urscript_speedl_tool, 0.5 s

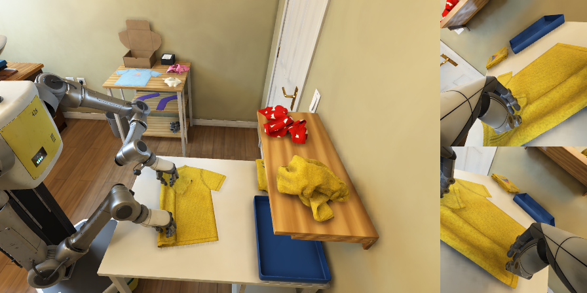R -191 863 483, 0 100 -1, 99 0 17, 8, tips 17 39 134, 24 63 136, 6 63 136, -11 63 132. L -214 858 717, 0 100 0, -99 0 -16, 8, tips 17 -39 134, 25 -63 136, 6 -63 135, -11 -63 131. Base. Camera 1697, 2 65 76, 100 -4 0

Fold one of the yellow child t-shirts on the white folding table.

speedl(in_tool([0.024, 0.013, 0.025, 0.00, 0.00, 0.00]), a=5) # right
rq_move(235) # right
set_thumb([0.000, 0.000, 0.000]) # right
set_index([0.000, 0.000, 0.000]) # right
set_middle([0.000, 0.000, 0.000]) # right
set_ring([0.000, 0.000, 0.000]) # right
speedl(in_tool([-0.012, 0.008, 0.033, 0.00, 0.00, 0.00]), a=5) # left
rq_move(236) # left
set_thumb([0.000, 0.000, 0.000]) # left
set_index([0.000, 0.000, 0.000]) # left
set_middle([0.000, 0.000, 0.000]) # left
set_ring([0.000, 0.000, 0.000]) # left
set_base([0.000, 0.000, 0.000])
